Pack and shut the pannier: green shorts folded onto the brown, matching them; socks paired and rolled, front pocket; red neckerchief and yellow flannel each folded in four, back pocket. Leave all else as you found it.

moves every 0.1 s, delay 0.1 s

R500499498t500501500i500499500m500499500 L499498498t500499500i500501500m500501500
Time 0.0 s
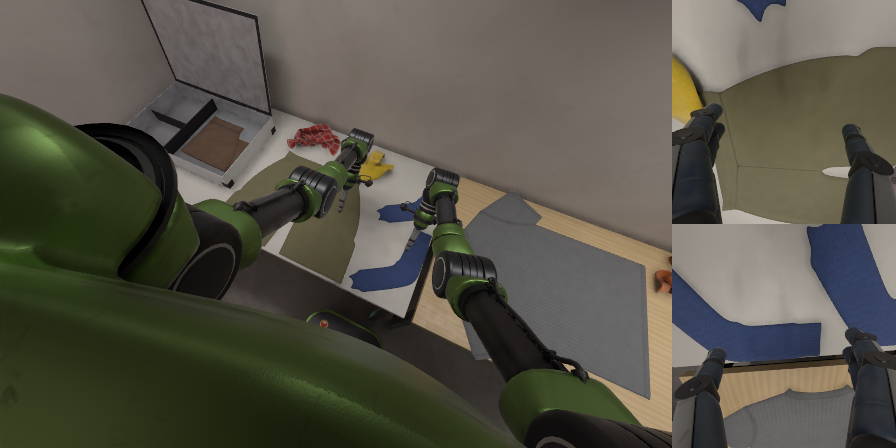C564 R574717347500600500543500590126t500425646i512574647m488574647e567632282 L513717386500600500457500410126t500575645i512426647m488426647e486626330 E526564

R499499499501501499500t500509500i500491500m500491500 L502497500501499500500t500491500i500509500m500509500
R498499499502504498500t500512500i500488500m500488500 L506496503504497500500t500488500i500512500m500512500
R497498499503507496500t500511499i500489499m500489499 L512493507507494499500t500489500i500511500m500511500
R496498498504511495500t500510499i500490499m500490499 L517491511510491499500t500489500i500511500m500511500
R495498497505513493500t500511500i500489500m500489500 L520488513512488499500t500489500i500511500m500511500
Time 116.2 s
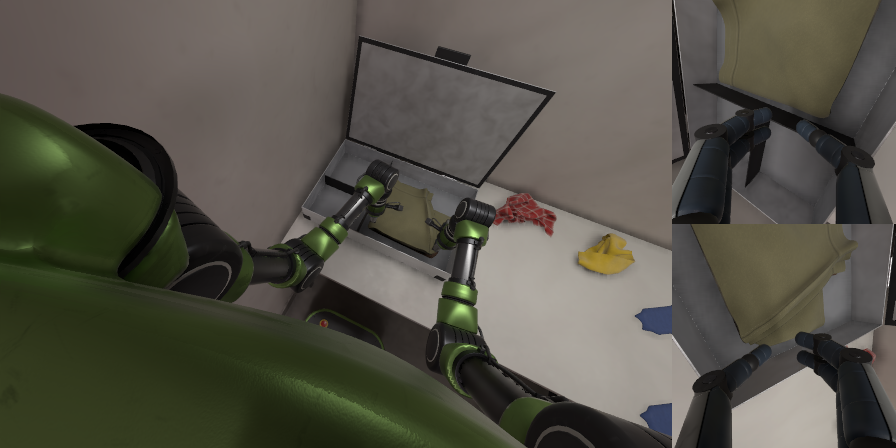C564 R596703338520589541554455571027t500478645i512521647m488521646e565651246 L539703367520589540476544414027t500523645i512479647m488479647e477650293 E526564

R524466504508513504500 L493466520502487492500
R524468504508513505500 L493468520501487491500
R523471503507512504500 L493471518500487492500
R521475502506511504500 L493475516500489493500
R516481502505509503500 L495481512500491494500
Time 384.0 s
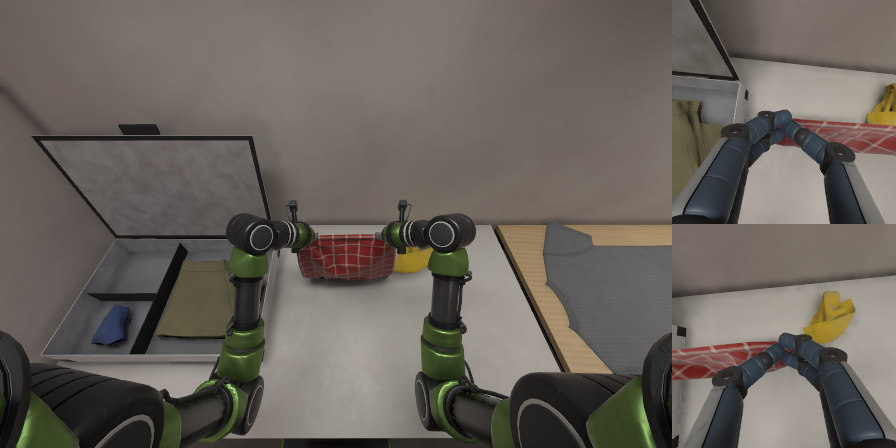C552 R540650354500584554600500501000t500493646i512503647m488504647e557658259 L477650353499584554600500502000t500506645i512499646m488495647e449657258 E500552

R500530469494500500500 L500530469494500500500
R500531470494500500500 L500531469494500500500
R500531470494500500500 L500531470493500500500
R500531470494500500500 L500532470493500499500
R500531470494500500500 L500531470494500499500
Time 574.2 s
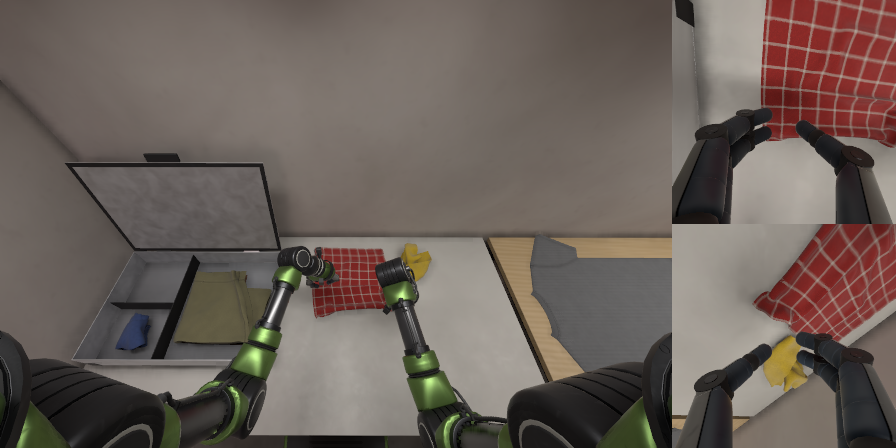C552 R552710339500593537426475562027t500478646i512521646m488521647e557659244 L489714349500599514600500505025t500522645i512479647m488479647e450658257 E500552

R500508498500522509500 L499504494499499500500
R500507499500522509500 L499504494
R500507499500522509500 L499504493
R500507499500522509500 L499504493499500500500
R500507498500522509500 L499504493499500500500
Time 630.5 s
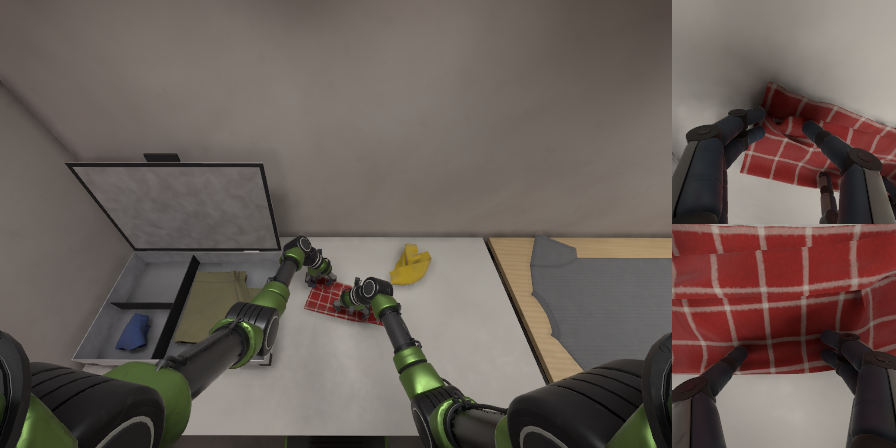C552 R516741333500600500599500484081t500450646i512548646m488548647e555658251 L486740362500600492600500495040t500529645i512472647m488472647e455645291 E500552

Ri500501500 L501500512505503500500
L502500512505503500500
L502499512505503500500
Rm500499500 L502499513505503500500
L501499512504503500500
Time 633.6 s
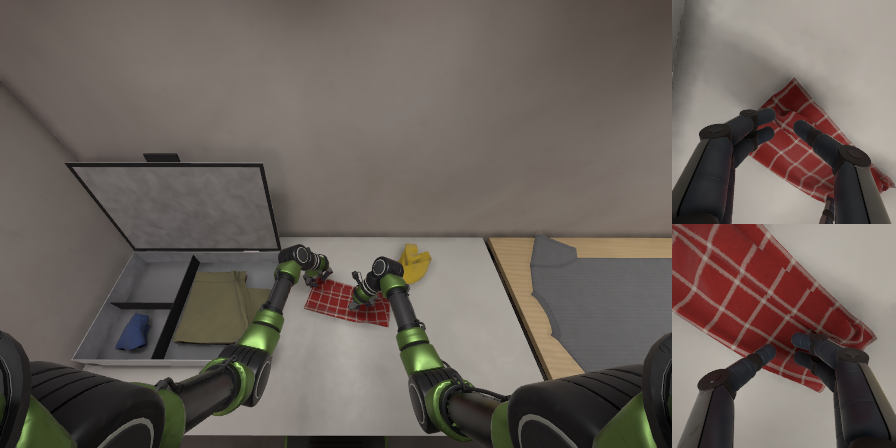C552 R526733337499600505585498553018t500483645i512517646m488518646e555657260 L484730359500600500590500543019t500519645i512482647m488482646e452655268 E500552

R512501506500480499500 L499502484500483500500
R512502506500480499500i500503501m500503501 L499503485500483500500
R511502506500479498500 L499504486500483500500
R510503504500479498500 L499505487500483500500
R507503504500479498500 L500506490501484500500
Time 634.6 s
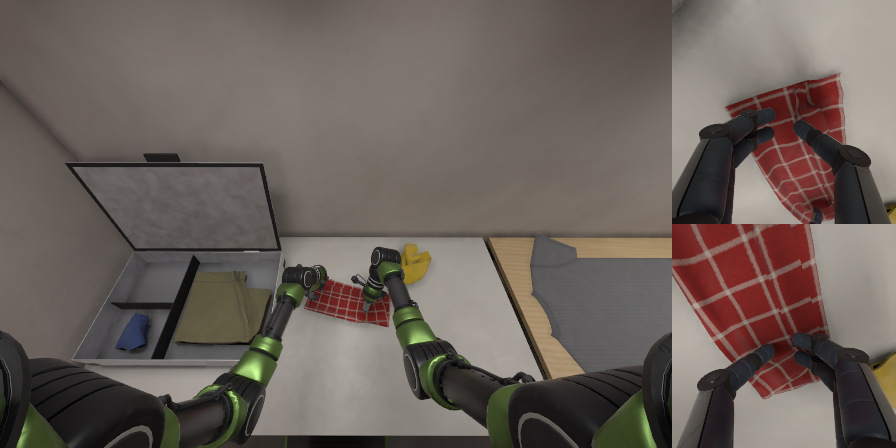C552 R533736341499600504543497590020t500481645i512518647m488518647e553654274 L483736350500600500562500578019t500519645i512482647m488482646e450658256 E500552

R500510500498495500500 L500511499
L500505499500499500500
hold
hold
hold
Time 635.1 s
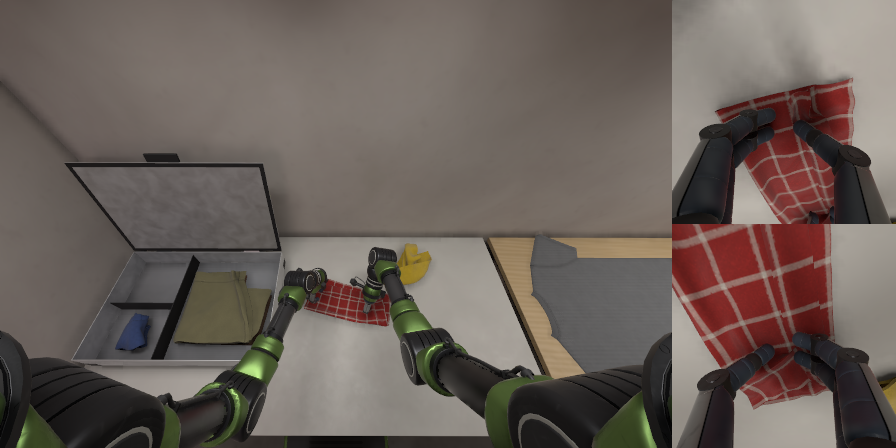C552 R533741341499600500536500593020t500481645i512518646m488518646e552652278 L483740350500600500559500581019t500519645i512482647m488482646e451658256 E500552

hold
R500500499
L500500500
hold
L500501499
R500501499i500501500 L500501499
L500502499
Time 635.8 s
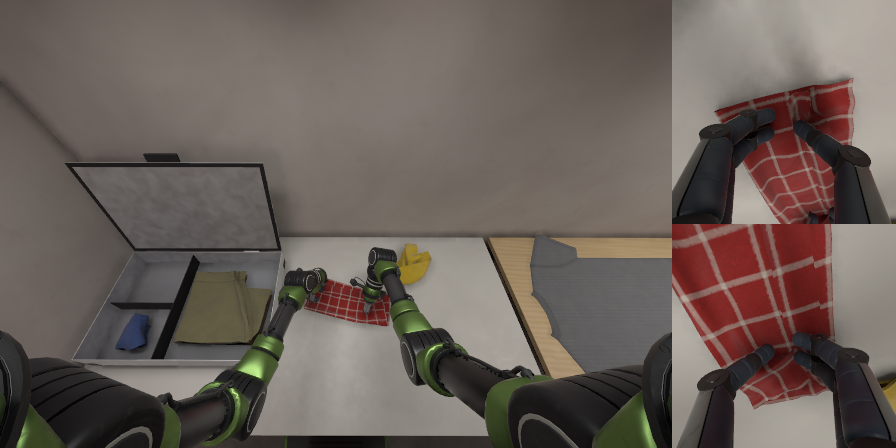C552 R533741341499600500536500593020t500481645i512518646m488518646e552652278 L483740350500600500559500581019t500519645i512482647m488482646e451658257 E500552

hold
Rm500501501
Ri500501501
hold
Li500499500
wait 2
R500500498501500500500 L500500499499500501500
R500500498502501499500
R500500498502501498500 L500501499498500502500i500499501
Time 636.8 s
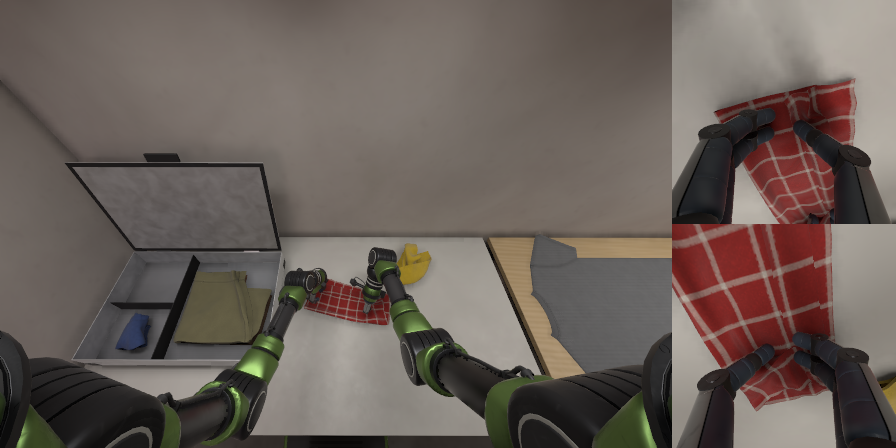C552 R533741341499600501536499593020t500481645i512518647m488518647e552652278 L483741350500600500559500581019t500519645i512482646m488482646e451658257 E500552

R500501499502501498500 L500501499498500502500
R500501499502500499500 Lt500501501
hold
hold
L500501499499500500500
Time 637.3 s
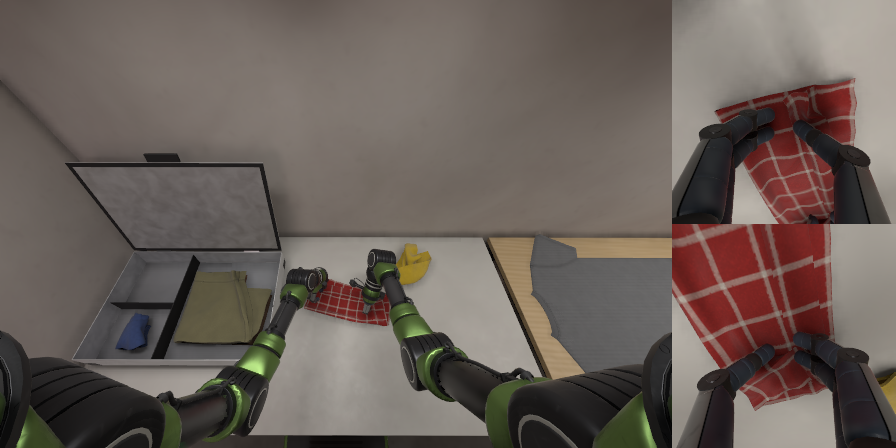C552 R533741341501600503537496593020t500481645i512518647m488518647e552653276 L483741351498600498559503581020t500519645i512482647m488482646e451657259 E500552

hold
hold
Li500500499
R500500500t500490500i500509499m500509499 Lt500510500i500493499m500492500
R501500501t500479500i500520499m500520499 L501501500t500521500i500484500m500483500
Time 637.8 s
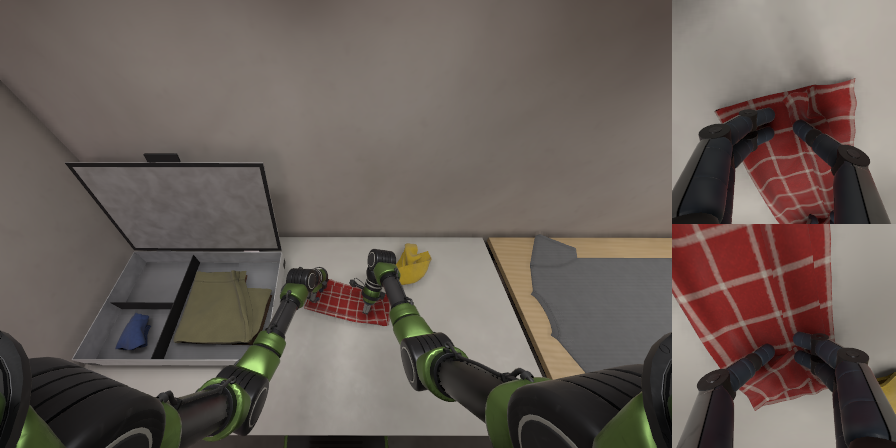C552 R533741341501600503537496593024t500480645i512520647m488520647e552653276 L483741351498600497559503581022t500520645i512480646m488481646e451657259 E500552

R501500503t500468499i500527499m500528499 L501501501t500533499i500477500m500476500
R502500503t500461497i500526500m500528500 L502501502t500540496i500474500m500474500
R502501503t500458494i500525500m500533498 L502501503t500543493i500473500m500472500
R502500503t500467493m500525498 L503500503t500534493i500480500m500473499
R501499503500500500500t500493500m500509500 L503500503t500516497m500478498
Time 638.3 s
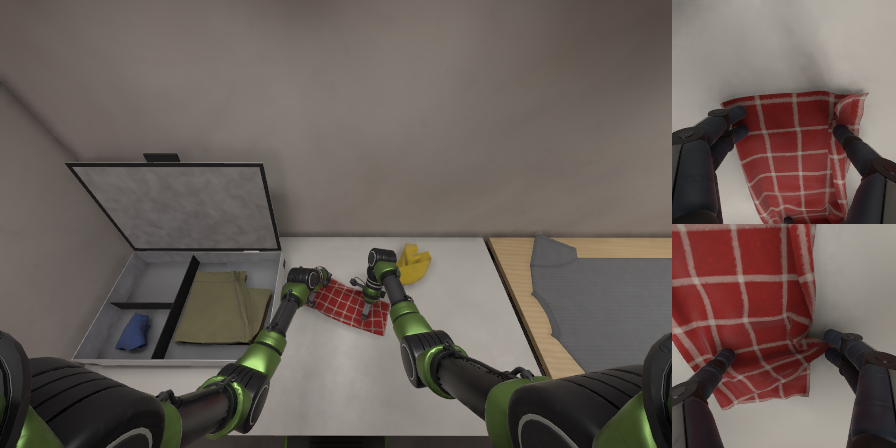C552 R533741342501600503537497593118t500426641i512557647m488563646e552652277 L484741351498600497559504581114t500575640i512444647m488443647e452657260 E500552

R501499503t500511504m500498501 L502500502t500491504m500489498
R501500503t500515505m500495501 L502500502t500483506m500501500
R502500503t500510503m500496500 L502500502t500485505m500506501
R502500504m500498500 L503501503t500490503i500504500m500507501
R502501504t500504501 L503502503t500486503i500510501m500510502
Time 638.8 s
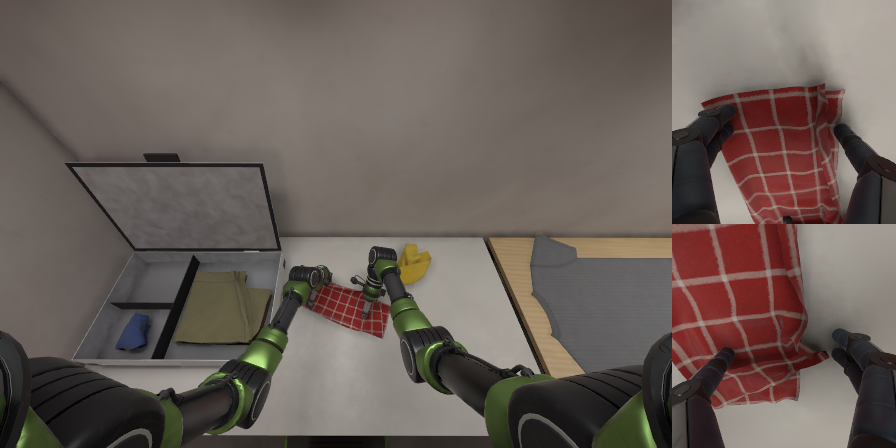C552 R534741344501600503537497593107t500436645i512560647m488560646e552652279 L485741353498600497559503581108t500564645i512440647m488437646e452657261 E500552

R502501504500500500500t500504501 L502502502t500484502i500512501m500511502
R502501504t500504501 L502503501500500500500t500489501i500507500m500507501
R502500503t500504501 L501503501t500494500m500503500
R502500503 L502502501m500501499
R501500503 L502502501
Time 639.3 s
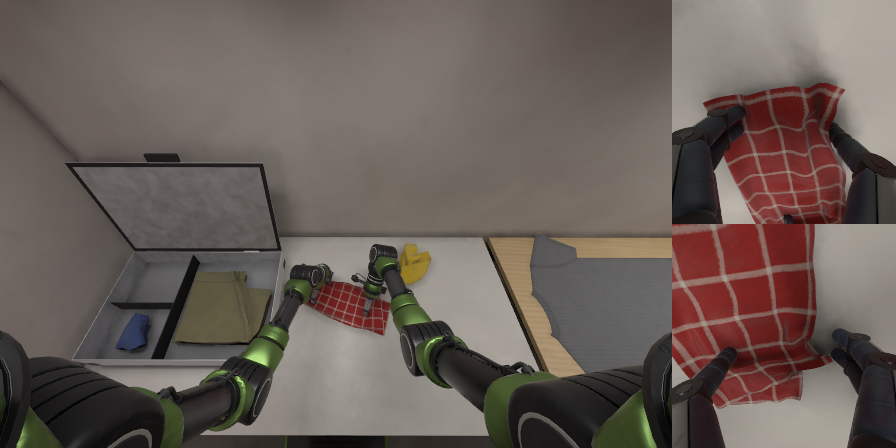C552 R535741346501600502537498593104t500439645i512560647m488560646e552650283 L486741355499600498559502581087t500553646i512450647m488447648e453656263 E500552

R501501504 L502501502
R501501504500500500500 L502501502i500502500
R502500504 L502501502
R502500504 L503501502
R502500504 L503501503500500500500
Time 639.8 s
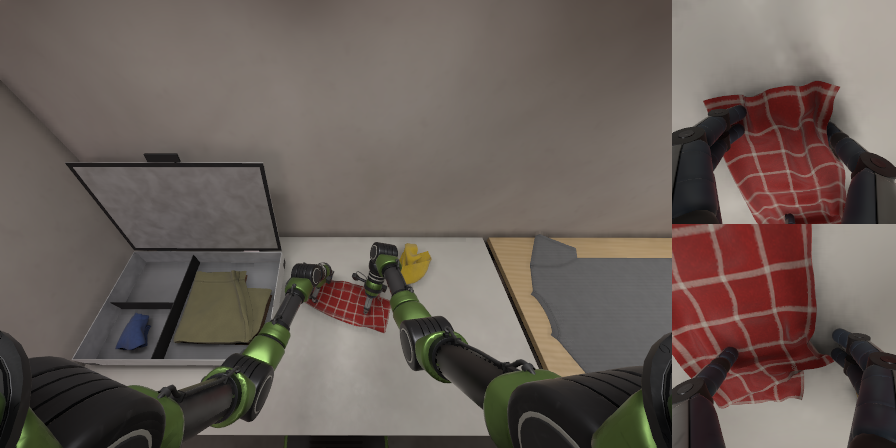C552 R535741348500600502537498593104t500440646i512560647m488560646e552649285 L487741356499600498559502581083t500550646i512451647m488448647e453656264 E500552

R502501503 L503501503
R502500503 L503501503
R502500503 L503501502
R501500504t500501500 L503501502t500502499
R501500504 L503501502
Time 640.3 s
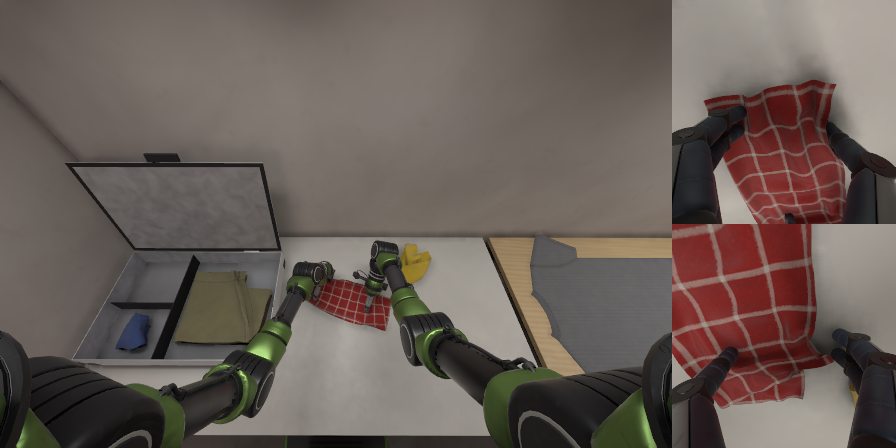C552 R536741349500600502537498593103t500440646i512560647m488560646e552648287 L488741357499600499559502581084t500551646i512451647m488448647e454656266 E500552

R501500503 L503501502
R502500503500500500500 L502500503
R502500503 L502500503
R502500503t500500501 L502501502
hold
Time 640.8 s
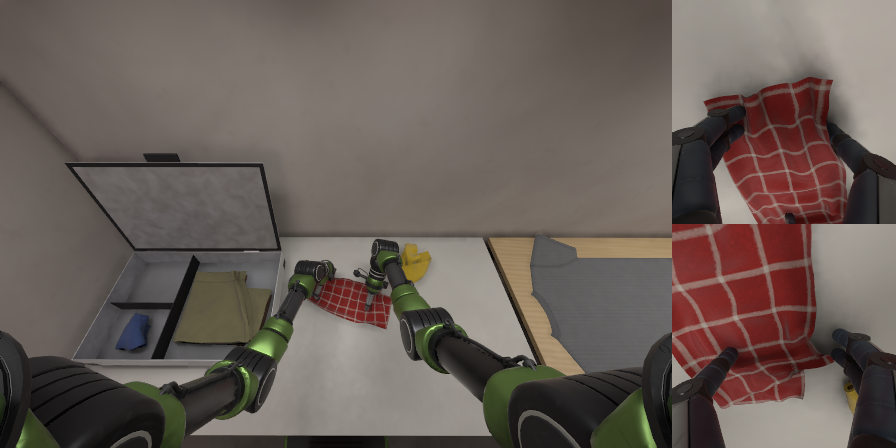C552 R537741351500600501537499593104t500440645i512560647m488560646e552647289 L489741358499600498559502581085t500552645i512451647m488448647e455655268 E500552

hold
hold
Rt500502500
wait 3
R500496499 L500496499501501499500i500501500
R500490499501501500500 L500490499
R500484499502502500500 L499483499i500499500m500501500
R500479498503504500500t500499500 L499477499502501498500i500498499
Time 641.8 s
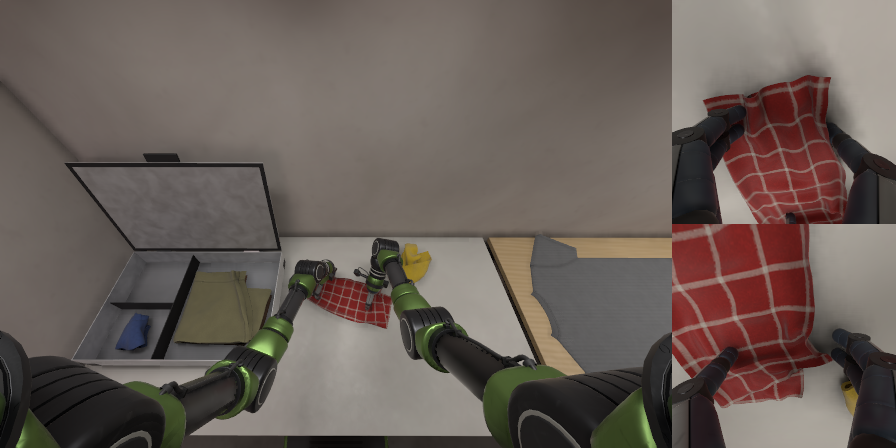C552 R537739351500600502537498593104t500440646i512560647m488560646e552648287 L489740358499600499560502580085t500552645i512451647m488448647e454655266 E500552

R500477498504508501500 L499475498503504499500
R501477497505512501500 L498474498503508499500i500498500
R503478496506516502500 L497475498503511500500
R506479496507518502500 L495476499503513501500
R508480495507519503500 L493478498504514501500
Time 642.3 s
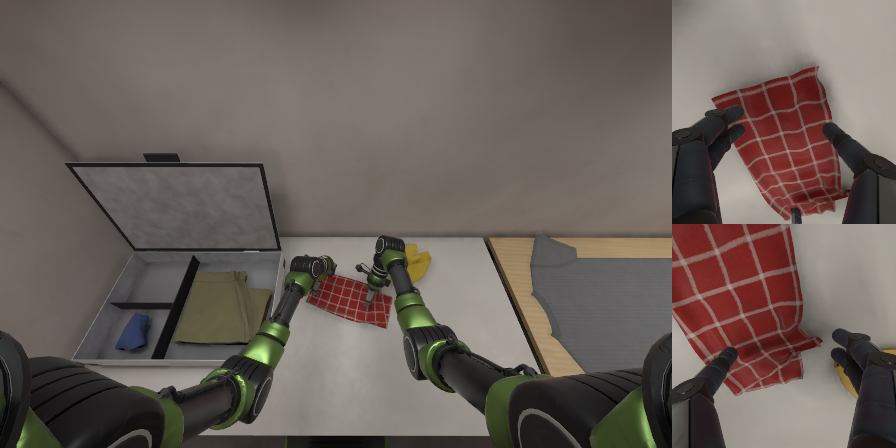C552 R537730351500600508550493586104t500439646i512560647m488560646e554653276 L489730358500600503567498575086t500552645i512448647m488449647e452657262 E500552

R510481494508518503500 L491478498504514501500
R512482493508518503500 L488480497504514501500
R513484492507518503500 L487482497503514501500
R514487492507517503500 L487485497503513500500
R513490492506515502500 L488488498503511500500
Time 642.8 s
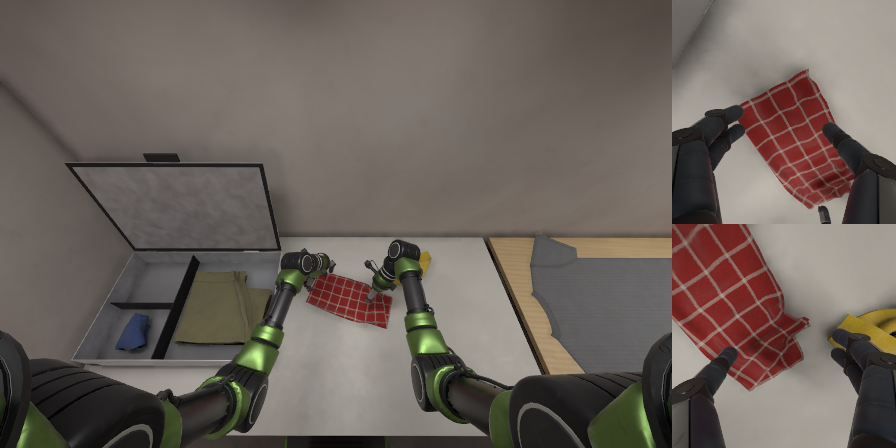C552 R542723349499598519571488569104t500439646i512560646m488560646e557657263 L484722358500600508580495560086t500552645i512448647m488449647e450657259 E500552

R511494494505512501500 L489492498502509500500
R508496495503509501500 L491494498502507501500
R505498497502506501500
hold
hold
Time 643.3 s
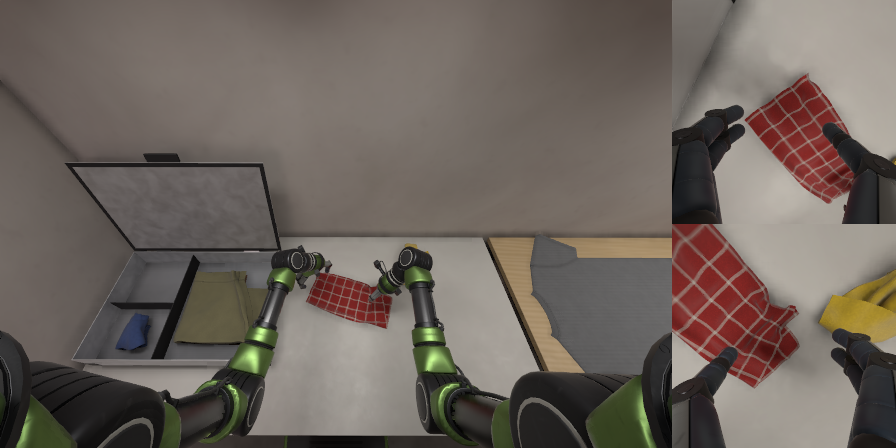C552 R546721347500597524581486557104t500439646i512560646m488560646e557658258 L481719358500599511586494551086t500552645i512448647m488449647e450658258 E500552

R500499499
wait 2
R498500500499503500500t500507500i500491500m500491500
R496501501499506501500t500511500i500488500m500487500
R493502503497511502500t500511500i500488500m500488500
R491503505497514503500t500511500i500488500m500487500
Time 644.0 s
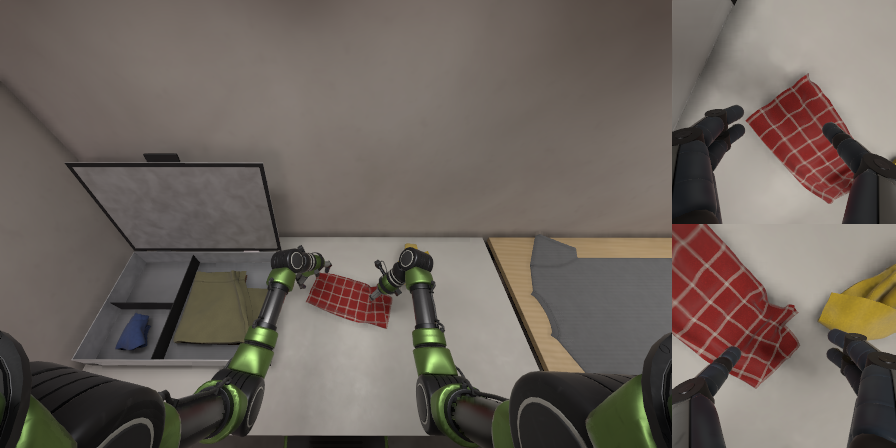C552 R545721347501597523583487553087t500447646i512551646m488551646e557658258 L481719357500599511586494550086t500552645i512448647m488449647e450658258 E500552

R490504506496517503500t500511499i500488500m500487500
R490505507495519504500t500511500i500488500m500488500
R490507507495520504500t500512500i500488500m500489500
R490508507495521504500t500510500i500495500m500495500
R490509507495521504500t500505500i500495500m500495500
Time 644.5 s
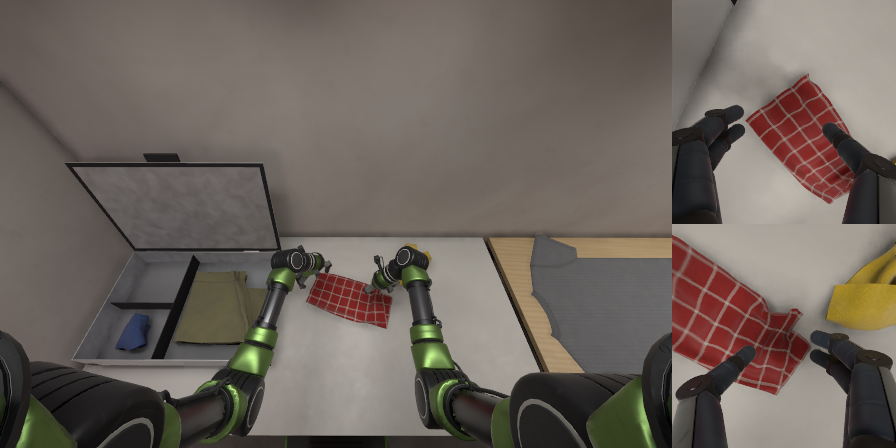C552 R542723350501599517594493534056t500462646i512535647m488535646e557657260 L481719357500599511586494550086t500552645i512448647m488449647e450658258 E500552

R491509508495521504500i500499500m500499500
R491510508494520503500t500505499i500495499m500495499
R491510509494520502500t500503500i500498500m500498500
R491511509494520502500t500507498i500495499m500495499
R492513509495521501500t500499500i500500501m500501500
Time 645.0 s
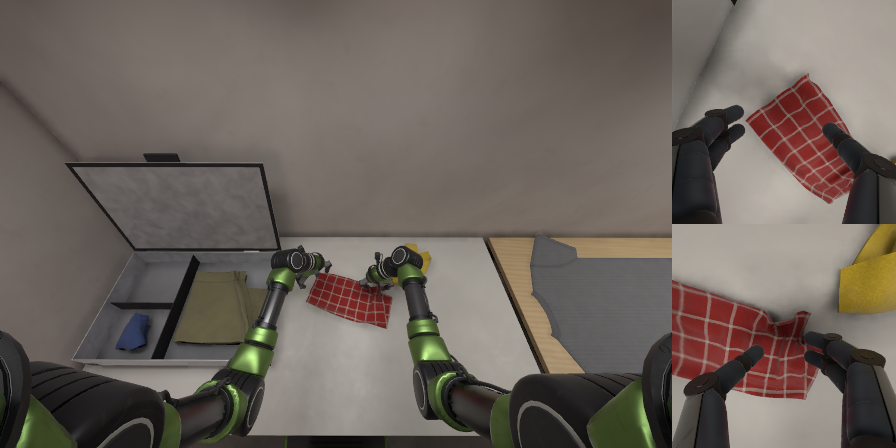C552 R538728353500600508600499506043t500470645i512530646m488529646e557657264 L481719357500599511586494550086t500552645i512448647m488449647e450658258 E500552

R494516507495520501500
R495517506495519500500m500502501
R497519503496516500500i500501500
R499521501498512499500
R500519499500508498500
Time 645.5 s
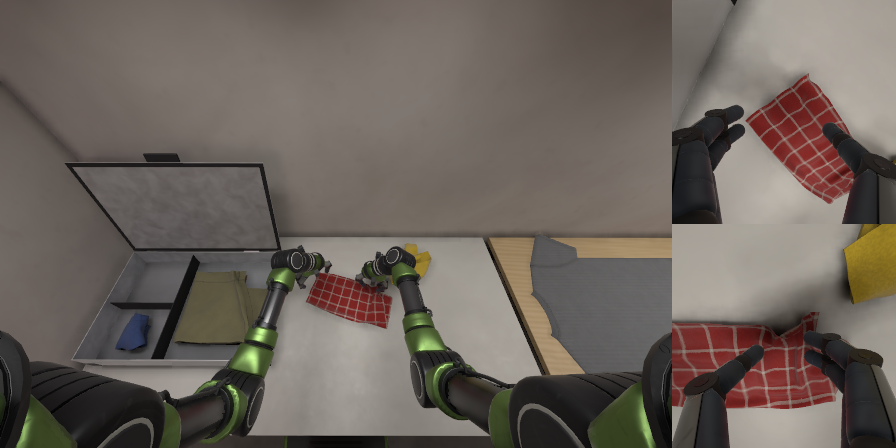C552 R535734356501600500598499478044t500469645i512530647m488530647e556655269 L481719357500599511586494550086t500552645i512448647m488449647e450658258 E500552

R500515499500505498500
R500509499
hold
hold
hold
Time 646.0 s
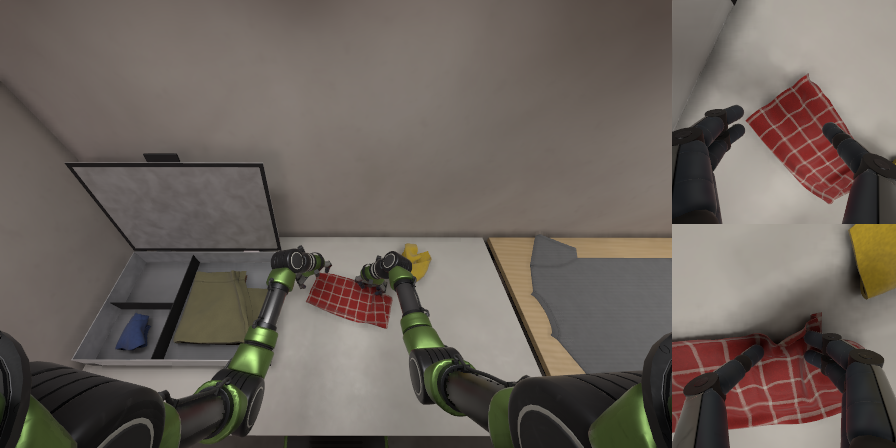C552 R535740356503600499596497471044t500469645i512530647m488530647e556655270 L481719357500599511586494550086t500552645i512448647m488449647e450658258 E500552

hold
hold
R500500499
hold
R500501499
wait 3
Rt500493501i500506500m500507500
R501500499t500483500i500514500m500517499
R502500498t500472499i500521500m500526499
R504500498t500465497i500524500m500525500
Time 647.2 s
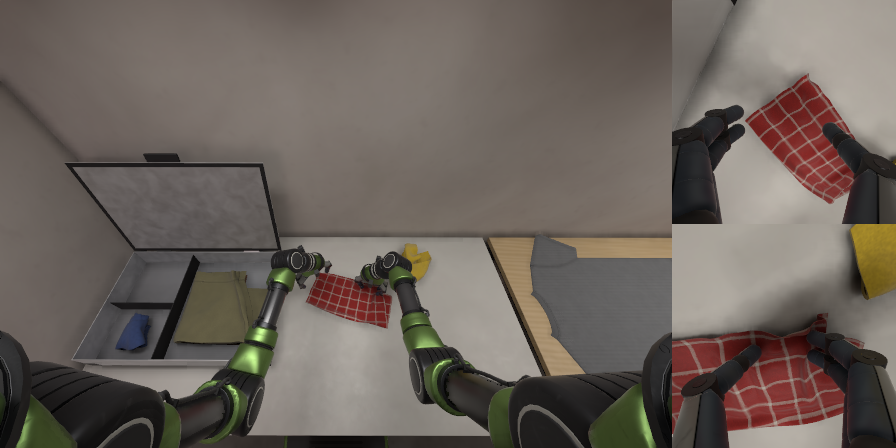C552 R535740356503600499596497471064t500459646i512539647m488540647e556655270 L481719357500599511586494550086t500552645i512448647m488449647e450658258 E500552

R504500497t500470496m500517500
R504500498t500484497m500511499
R504500498t500502501m500503500
R504499498501500501500t500509504i500499500m500498501
R504500498t500515504i500494500m500492501
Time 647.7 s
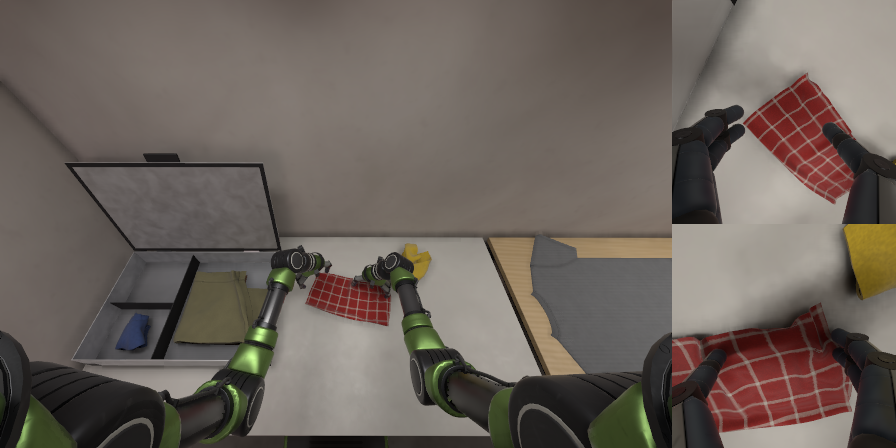C552 R537741356503600499596497471114t500430644i512559647m488562646e556655269 L481719357500599511586494550086t500552645i512448647m488449647e450658258 E500552

R504500498t500517503i500490501m500488501
R504501498t500515502i500491501m500489501
R504501498t500511501i500493500
R504501497t500505500m500496500
R504501497t500501499i500499499m500498499
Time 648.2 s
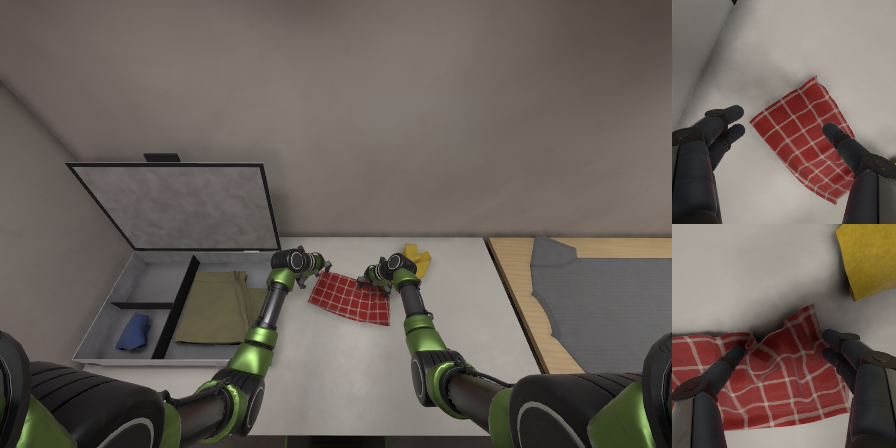C552 R538741356501600500596499471085t500448647i512549648m488550648e557655269 L481719358500599511586494550086t500552645i512448647m488449647e450658258 E500552

R504501497
R505501497i500500499m500499499
R505500497i500499500
R504500497
R504500497500501500500
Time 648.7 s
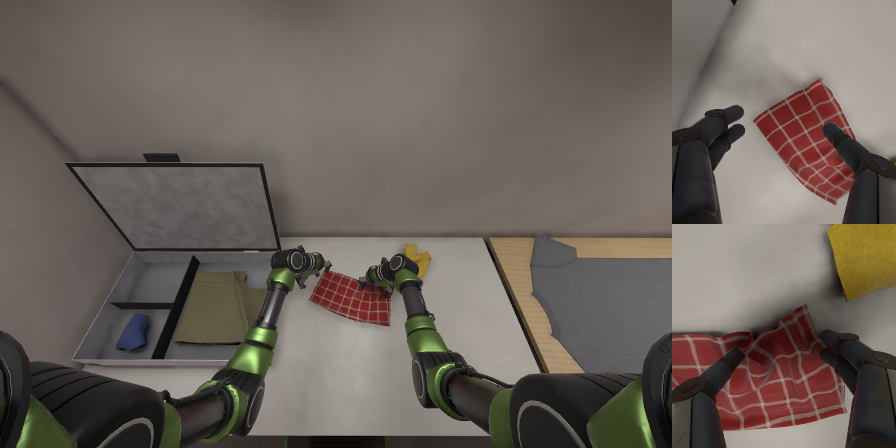C552 R540741355501600500596499471083t500448646i512547647m488547647e557656268 L481719357500599511586494550086t500552645i512448647m488449647e450658258 E500552

R504501498
R504501498
R504500498
R504500498
hold
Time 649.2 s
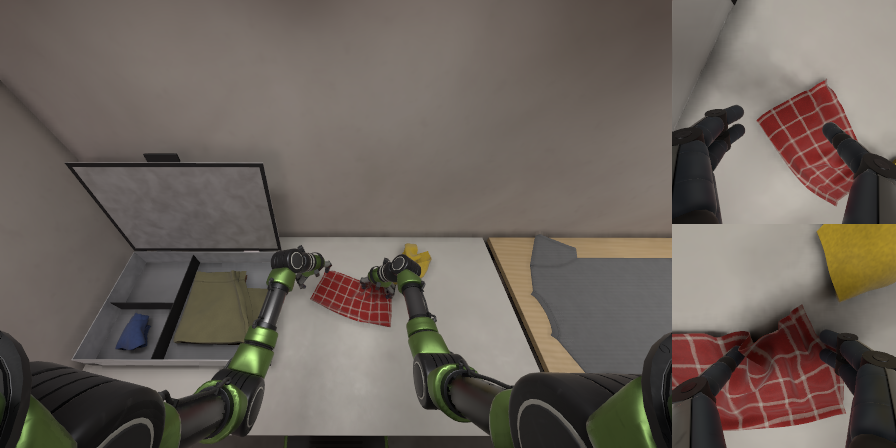C552 R542741354501600500595499470082t500448646i512547647m488547646e557656267 L481719357500599511586494550086t500552645i512448647m488449647e450658258 E500552

hold
hold
R500495499500500500500
R500490499t500500499
R500483499500499501500
